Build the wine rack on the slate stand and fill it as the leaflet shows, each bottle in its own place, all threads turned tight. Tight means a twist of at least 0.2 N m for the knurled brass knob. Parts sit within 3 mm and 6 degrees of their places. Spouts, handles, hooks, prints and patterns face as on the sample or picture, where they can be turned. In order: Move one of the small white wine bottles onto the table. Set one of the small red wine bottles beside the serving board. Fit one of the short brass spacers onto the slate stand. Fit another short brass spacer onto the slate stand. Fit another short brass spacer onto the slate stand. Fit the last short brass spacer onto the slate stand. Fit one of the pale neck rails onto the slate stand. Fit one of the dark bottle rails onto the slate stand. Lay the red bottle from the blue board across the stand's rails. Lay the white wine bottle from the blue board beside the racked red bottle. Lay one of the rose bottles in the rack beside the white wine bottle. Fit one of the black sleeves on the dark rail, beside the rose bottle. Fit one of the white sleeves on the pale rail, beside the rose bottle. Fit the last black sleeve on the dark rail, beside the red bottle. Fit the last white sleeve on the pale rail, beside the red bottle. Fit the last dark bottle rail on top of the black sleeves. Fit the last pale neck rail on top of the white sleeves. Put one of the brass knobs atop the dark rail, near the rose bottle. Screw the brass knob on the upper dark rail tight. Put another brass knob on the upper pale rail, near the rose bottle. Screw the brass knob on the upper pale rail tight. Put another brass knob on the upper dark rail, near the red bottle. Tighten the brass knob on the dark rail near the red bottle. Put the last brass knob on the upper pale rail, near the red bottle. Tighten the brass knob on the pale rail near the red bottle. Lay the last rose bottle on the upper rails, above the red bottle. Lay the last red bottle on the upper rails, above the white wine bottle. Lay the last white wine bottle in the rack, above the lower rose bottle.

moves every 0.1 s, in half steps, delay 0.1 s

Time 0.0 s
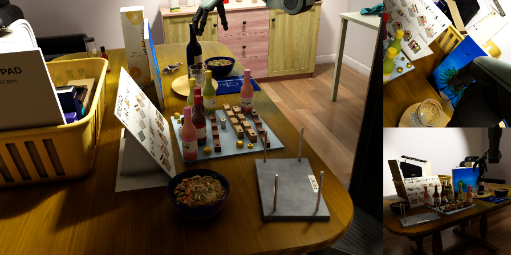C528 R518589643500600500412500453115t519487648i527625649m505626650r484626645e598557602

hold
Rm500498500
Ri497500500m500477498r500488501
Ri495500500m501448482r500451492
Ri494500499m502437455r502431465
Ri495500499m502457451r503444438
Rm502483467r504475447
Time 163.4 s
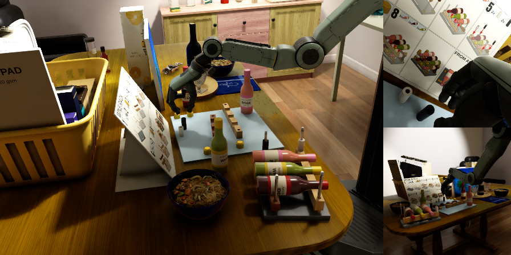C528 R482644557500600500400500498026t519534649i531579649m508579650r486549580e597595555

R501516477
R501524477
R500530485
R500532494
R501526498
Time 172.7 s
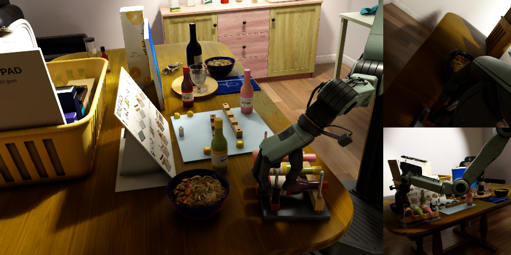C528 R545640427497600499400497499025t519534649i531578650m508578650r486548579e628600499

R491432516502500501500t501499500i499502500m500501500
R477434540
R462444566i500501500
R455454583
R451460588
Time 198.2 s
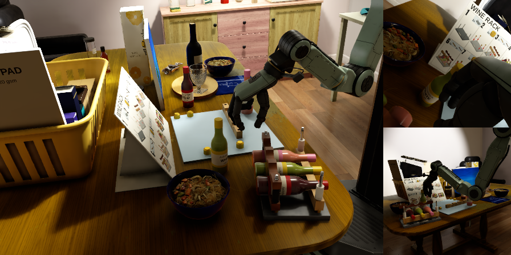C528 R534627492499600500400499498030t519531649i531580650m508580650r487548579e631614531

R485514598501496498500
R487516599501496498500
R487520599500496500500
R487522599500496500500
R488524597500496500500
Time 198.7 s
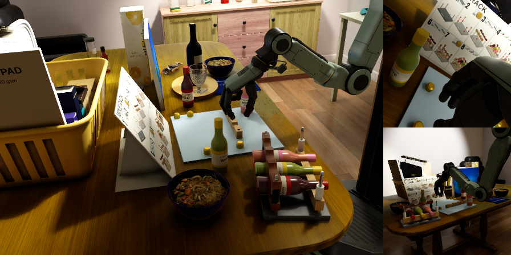C528 R531632519500600500400500493030t519531649i531580650m508580650r487548579e634616542

R488524597502496501500
R488526597502496501500
R489526595500496500500
R491530585501496498500
R492532570500496500500
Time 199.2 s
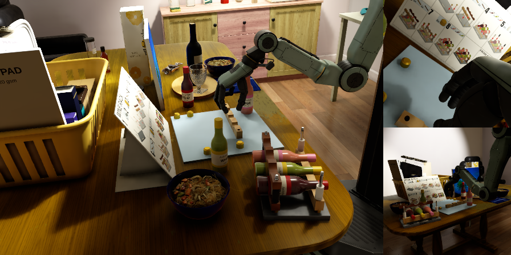C528 R527640545500600499401500489030t519531649i531580650m508580650r487548579e635617551

R494532545
R497528523
R500516506
hold
hold
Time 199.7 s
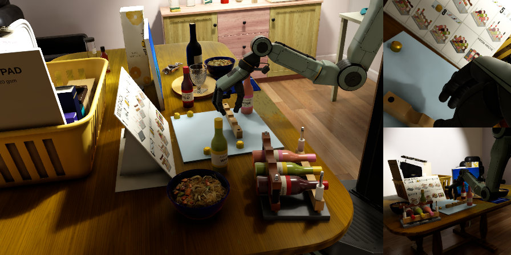C528 R527646552500600499401500488030t519531649i531580650m508580650r487548579e637617552

hold
R510514502
R518528503
R518536503
R513536501
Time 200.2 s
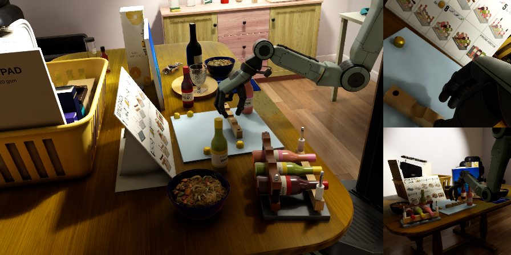C528 R530651553500600499401500488030t519531649i531580650m508580650r487548579e641619552

R506534500
R500530500
R500516500
R501504498502500501500
hold
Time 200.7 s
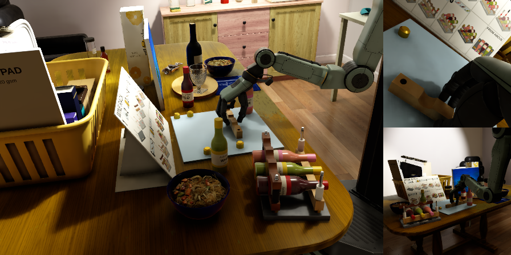C528 R530657553500600500401500488030t519531649i531580650m508580650r487548579e643619552

R500500500t500502500i500497500m500497500
Rt500505500i500494500m500494500
Rt500505500i500494500m500494500
Rt500505500i500494500m500494500
Rt500502500i500494500m500494500
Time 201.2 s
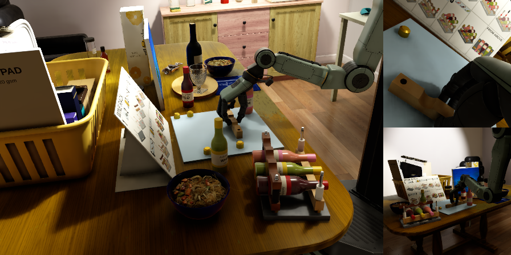C528 R530657553500600500401500488020t520535649i531574650m508574651r487548579e643619552

Rt500504499i499497499m500497499
Rt501512497i499496498m500495497r500500498
Rt502520494i499493497m499493496r500500496
Rt502520494i499492497m499492496
Rt502520494i498490497m499490496r500500496
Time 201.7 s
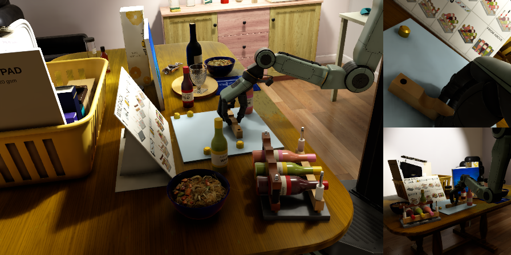C528 R530657553500600500401500488017t520537649i531573650m508573650r487548576e643619552

Rr500500497
Rr500500497
Rr500501497
R500496500
R501482498r500501497
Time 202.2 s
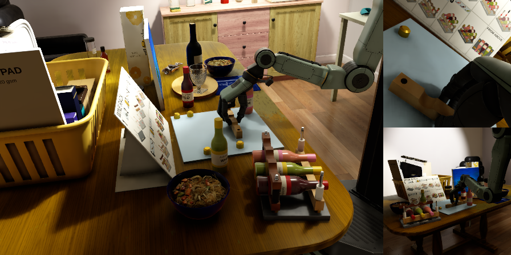C528 R530657553500600500401500488017t520537649i530573650m508573650r487549571e643619552

R501464492
R504448476498502499500r500501498
R507438457
R511436437500504500500t501520494r500502499
R515442422498506499500
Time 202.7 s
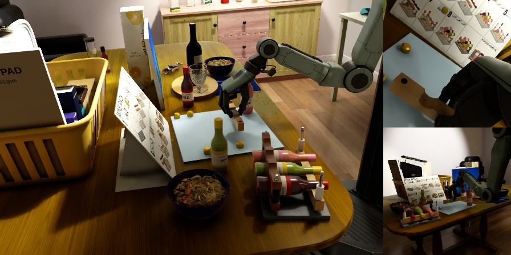C528 R531644545500600499401500489017t520537649i530573650m508573650r487551568e641619551

R517448416498506499500
R516450414498506499500
R519454413498506499500
R520456411498506499500
R522460410498504499500
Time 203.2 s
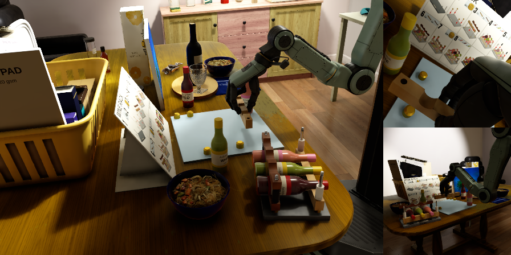C528 R537630522499600498400499496017t519537649i530573650m508573650r487552568e639618544

R525464409498504499500
R529468410498504499500
R531472409498504499500
R536478409499504497500
R537480407501504498500
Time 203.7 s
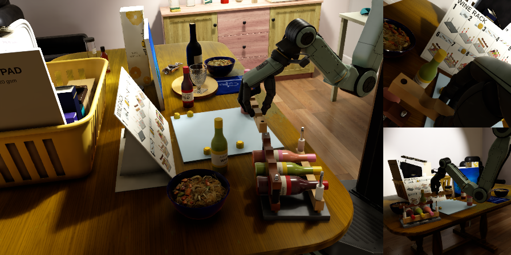C528 R545621494500600497400500501017t519537649i530573650m508573650r487552568e636616532

R538486408500504500500
R540490408500504500500
R544492410501504498500
R544496410
R544498410501502498500
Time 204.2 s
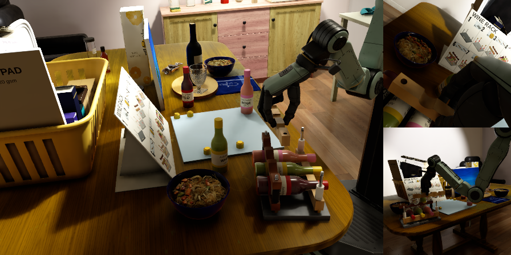C528 R557618468500600498400500505017t519537649i530573650m508573650r487552568e636613520

R544500410503504499500
R541502417
R535506430
R524514454500502500500
R513516473
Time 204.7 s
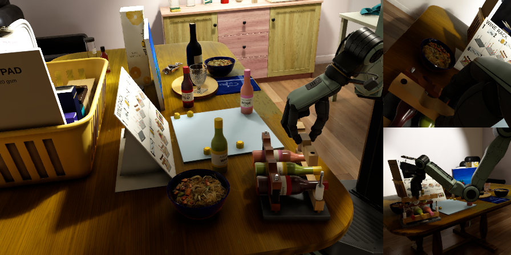C528 R567620447500600500400500507017t519537649i530573650m508573650r487552568e639610509

R506510490
hold
hold
hold
R512502503
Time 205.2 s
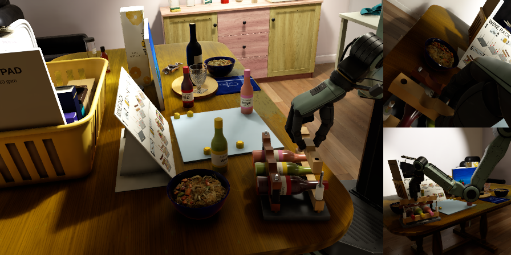C528 R568621446500600500400500508017t519537649i530573650m508573650r487552568e639610509

R522504505502500501500
R522506505504500502500
R516510504
R508512501
R502512501
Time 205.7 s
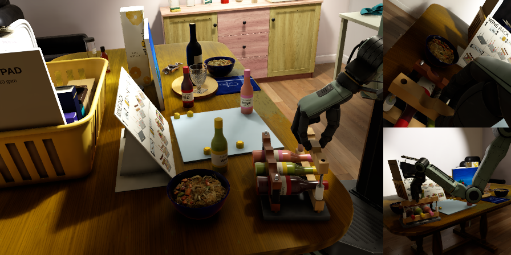C528 R573624447499600501400499507017t519537649i530573650m508573650r487552568e642611511

R500512500
R500512500
hold
hold
R500500500
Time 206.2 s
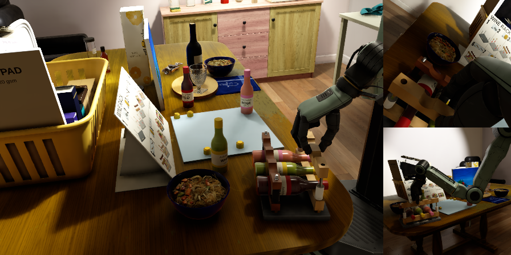C528 R573626447499600502400499508017t519537649i530573650m508573650r487552568e643612512

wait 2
R500512500
R500524500
R502530501
R502530501
R500524500
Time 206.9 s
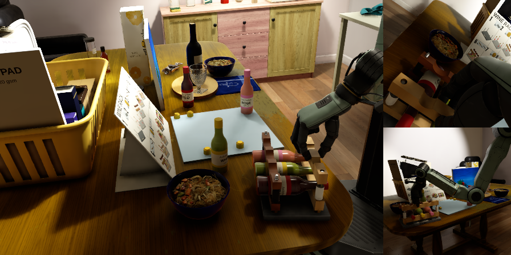C528 R573632447499600502400499508017t519537649i530573650m508573650r487552568e644613513

R500516500
R500508500
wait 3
R499502502t501515496i499493498m500493497
Rt500505499i500498499m500497499
R500502500t500499500i500501500m500501500
hold
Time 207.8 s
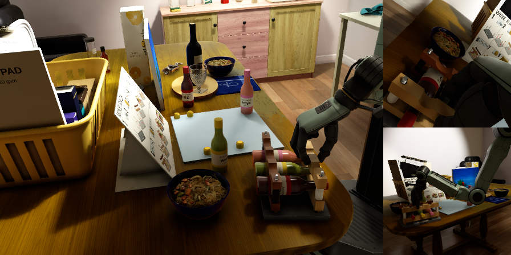C528 R573634447499600501400499507019t519536649i531574650m508574651r487552568e645613515

Ri500501500m500501500
Rt500499500i500501500m500501500
Rt500497500i500503500m500503500
Rt500494500i500507500m500507500r500499503
Rt500496500i500505500r500499506
Rt501499500m500503500r500499506
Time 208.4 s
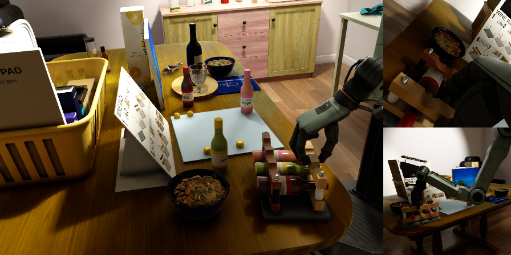C528 R573635447499600502400499507030t519531649i530579650m508580651r487551570e645613515

Rt501501500m500500499r500499506
Rr500498505
Rt500501500r500498504
Rr500499503
hold
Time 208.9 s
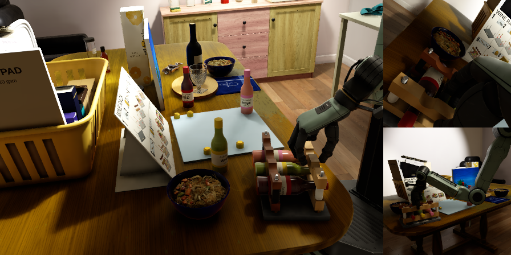C528 R573635447499600502400499507030t519531649i530580650m508581650r487548579e645613515

R500496500
R500482500
R498468506
R483464525
R467468549500502500500t500499500i500502500m500502500
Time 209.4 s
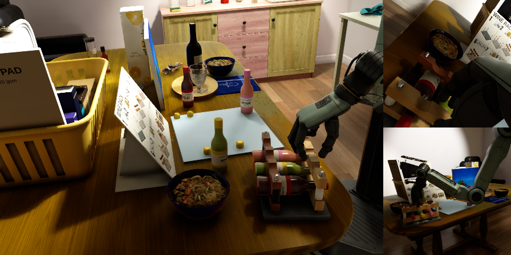C528 R571629449499600502400499507030t519531649i530580650m508581650r487548580e643613514

R453478571500504500500t500497500i500503500m500503500
R446486584500504500500
R444490587500504500500
R442492586502504501500
R442496586502504501500
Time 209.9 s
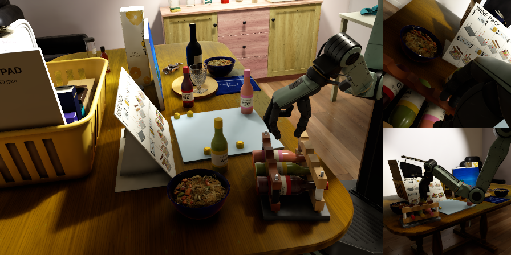C528 R556625472499600501401499511036t519529649i531583650m508583650r487548580e639614523

R442500586500506500500
R442502586500506500500
R443504585500504500500
R441506584502504501500
R441508586502506501500
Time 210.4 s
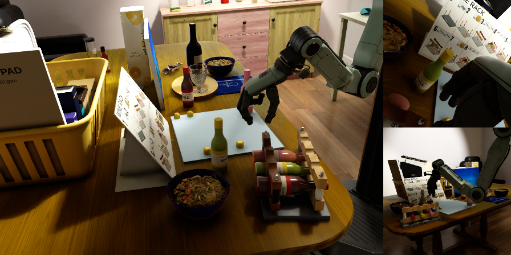C528 R540626496500600501401500515036t519528649i531583650m508584650r487549580e633615531

R441512584500506500500
R440516581499504502500
R439516583501506503500
R439516583501506503500
R440518581499504502500
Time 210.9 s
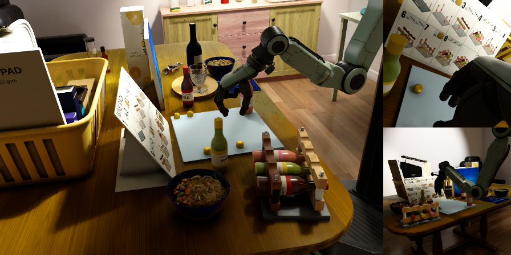C528 R523630519501600501402500520036t519528649i531583650m508584650r487549580e626613538

R440520581500504500500
R439518583502506501500
R440518581501506503500
R440520581501506503500
R440520581
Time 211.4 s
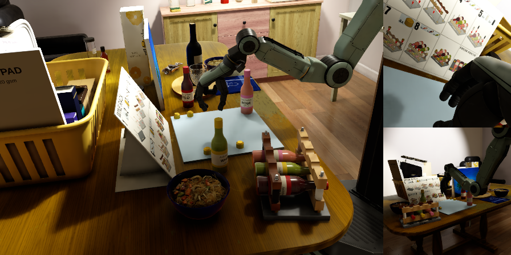C528 R507635542501600501403501525036t519528649i531583650m508584650r487549580e616609545

R440520581499504502500
R438520580499506502500
R438520580501506503500
R438522580501506503500
R440522581
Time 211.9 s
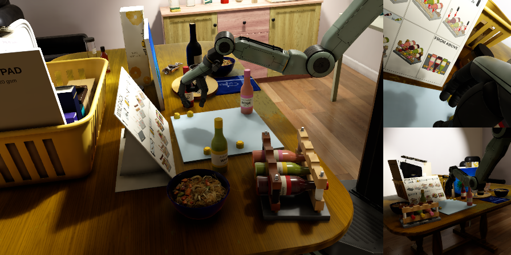C528 R490642565501600500404501529036t519528649i531583650m508584650r487549580e604600554

R442522578501504503500
R447526569501506503500
R455530557
R469530537501502503500
R483526519
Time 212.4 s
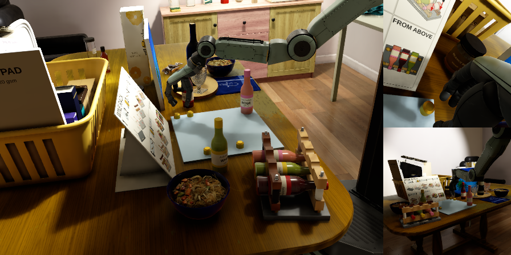C528 R477649583501600500405501532036t519528649i531583650m508584650r487549580e591588563

R492516503
R498506499
hold
R501500498
hold
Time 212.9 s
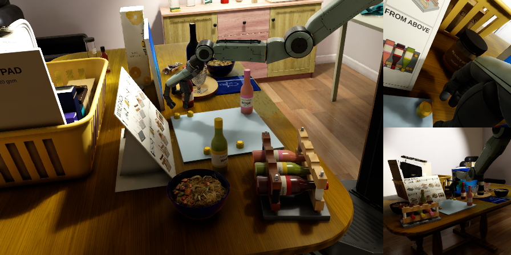C528 R476652584500600500405500533036t519528649i531583650m508584650r487549580e590587563

hold
R495506485
R490512472
R490520472
R491526479
R496528490
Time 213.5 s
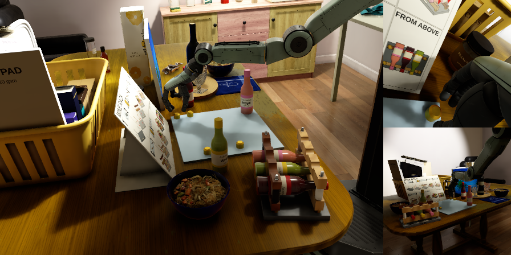C528 R474655579500600500405500533036t519528649i531583650m508584650r487549580e588585561

R500526496
R501516498
hold
hold
Rt500503500i500498500m500499500
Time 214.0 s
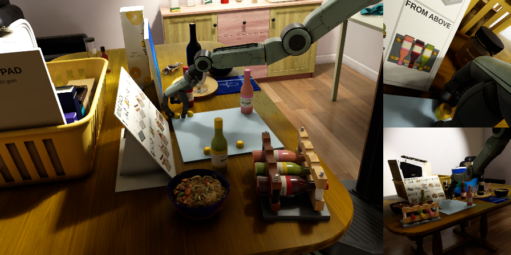C528 R474660578500600500405500533036t519529649i531583650m508584650r487549580e587584561

Rt500506500i500494500m500495500
Rt500506500
Rt500505500i500494500m500495500
Rt500505500i500494500m500495500
Rt500504500i500494500m500495500
Rt500500499i500499500m500495500
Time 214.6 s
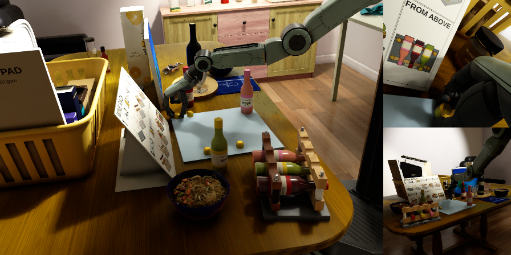C528 R474660578500600500405500533021t519536649i531575651m508576650r487549580e587584561

Rt501506498i500497499m500499499r500500499
Rt501511497i499495498m500498498r500500497
Rt501512497r500500496
Rt501510498m500497499r500500496
Rr500500497
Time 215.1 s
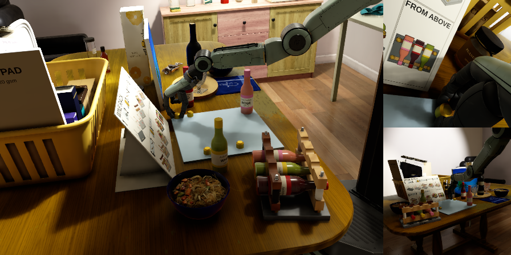C528 R474660578500600500405500533019t519537648i531574650m508576649r487549576e587584561

Rm500496499r500500497
Rr500500497
Ri499494498r500501497
R500496500r500501497
R504484495500498500500
